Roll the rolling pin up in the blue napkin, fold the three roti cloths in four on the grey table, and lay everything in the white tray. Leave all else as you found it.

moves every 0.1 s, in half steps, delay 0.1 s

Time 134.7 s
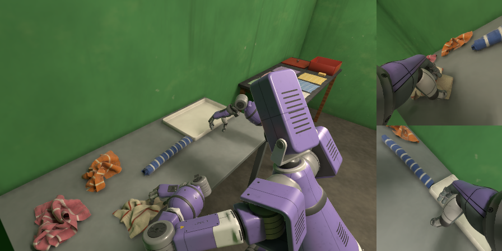C534 R553690525500600500407500536054t515512624i521581625m504581625r488581622e639673494 L479711409459591504591541492040t515481624i521426625m504426625r488425621e490664338

L500506500
L500506500e500498504
L500506500e500496506
L500500500e500502500
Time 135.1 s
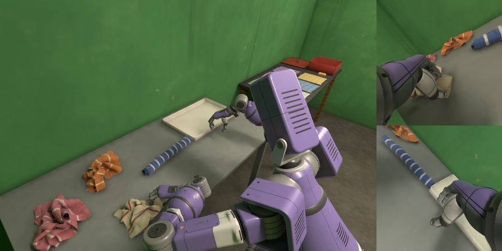C534 R553690525500600500407500536054t515512624i521581625m504581625r488581622e639673494 L479712409459591504591541492040t515480624i521426625m504426625r488425621e490665338

hold
hold
hold
hold
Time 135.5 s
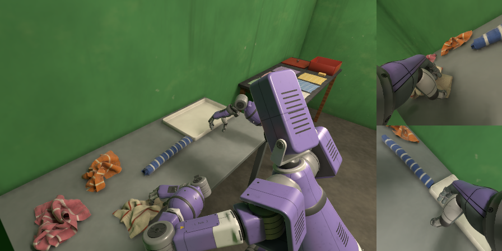C534 R553690525500600500407500536054t515512624i521581625m504581625r488581622e638673494 L479712409459591504591541492040t515480624i521426625m504426625r488425621e490665338

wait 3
L504502500
L508502500
L512504500
L514504501
L516504501t500502500
